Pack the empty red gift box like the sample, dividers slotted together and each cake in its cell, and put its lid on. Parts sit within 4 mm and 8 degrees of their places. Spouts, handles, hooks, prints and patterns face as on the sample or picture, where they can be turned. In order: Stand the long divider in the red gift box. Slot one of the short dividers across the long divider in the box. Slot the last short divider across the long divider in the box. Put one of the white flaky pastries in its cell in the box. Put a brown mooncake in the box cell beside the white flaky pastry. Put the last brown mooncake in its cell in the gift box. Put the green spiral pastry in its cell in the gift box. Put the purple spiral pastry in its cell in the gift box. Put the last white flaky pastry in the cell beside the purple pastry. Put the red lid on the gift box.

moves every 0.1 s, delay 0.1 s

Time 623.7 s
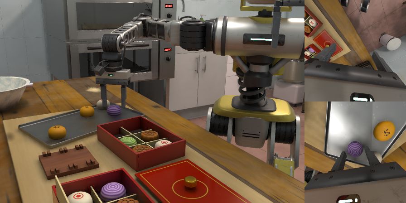C517 R466585509500600500402500519057e490520577 L578520412500600500596500472110e648482422

hold
hold
R500500500500500500485
hold
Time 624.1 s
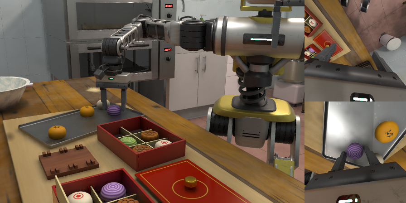C517 R466587509500600500402500519057e489521576 L578520412500600500596500472110e648482422

hold
hold
hold
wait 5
R500488500
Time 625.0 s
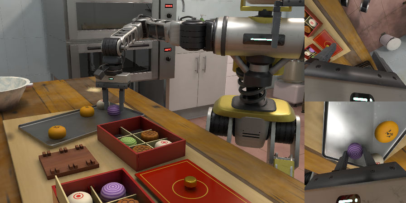C517 R466587509500600500402500519044e489521576 L578520412500600500596500472110e648482422

R500476499
R503468495
R506466488e491501492
R513475472e477502481
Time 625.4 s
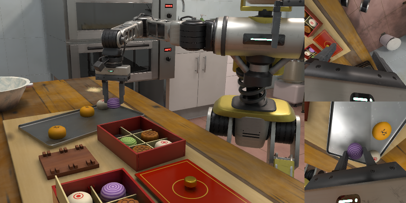C517 R466579508500600500402500519044e490520577 L578520412500600500596500472110e648482422

R519487458e465501468
R523496451e460500459
R523499450e461501452
R523500450e463504446
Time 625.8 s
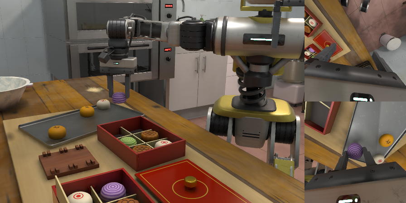C517 R472572495500600500402500519044e477521565 L578520412500600500596500472110e648482422

R523501450
R522502452
R521504456
R516506467
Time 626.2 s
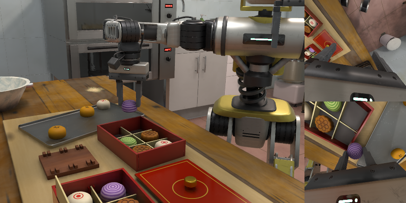C517 R483572472500600501402500519044e463522541 L578520412500600499596500471110e648482422

R509509480
R504506492
R501502498
hold
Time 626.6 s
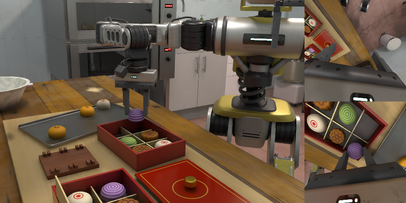C517 R488575462500600501402500519044e460523528 L578520412500600500596500472110e648482422

R500500500
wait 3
R499509501
R499518501
R499523501
